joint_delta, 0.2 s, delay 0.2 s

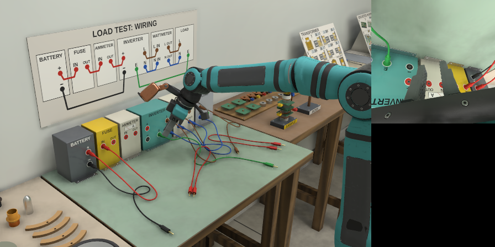R joints 16 1 104 22 52 -47, 740 -130 119, 47 16 -87, -35 94 -2, 24. Camera 106 1005 742, 40 -82 -42, -90 -44 0

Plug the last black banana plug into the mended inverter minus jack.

R453503496538674161500
